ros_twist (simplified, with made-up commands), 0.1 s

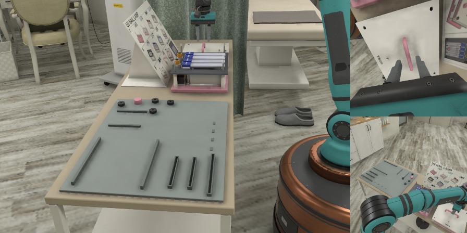R 757 -114 97, 0 0 -100, 91 41 0, 38. Camera -35 1363 610, 48 -73 -48, -85 -53 -5

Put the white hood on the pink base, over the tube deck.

twist: {linear: {x: 0.002, y: 0.001, z: -0.079}, angular: {x: 0.00, y: 0.00, z: 0.00}}
gripper: {position: 0.038}
